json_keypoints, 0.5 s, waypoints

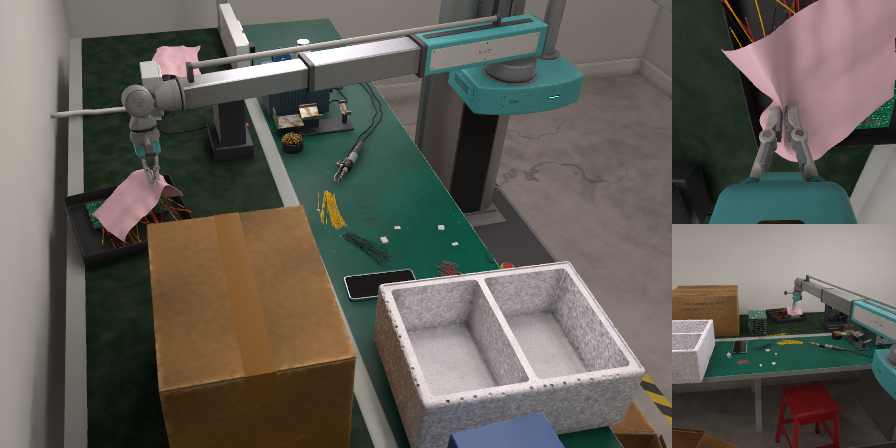R 243 -1058 845, 25 4 -97, 13 -99 -1, 3. Camera 1736 -1051 1861, -74 24 -62, 28 96 3
{"arm": {"points": [213.5, -1063.5, 960.9, 241.7, -1047.1, 844.9, 244.6, -1069.7, 844.6]}}

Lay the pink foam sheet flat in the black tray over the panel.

{"arm": {"points": [214.8, -1061.7, 960.8, 243.9, -1050.1, 844.3, 242.0, -1075.6, 844.0]}}
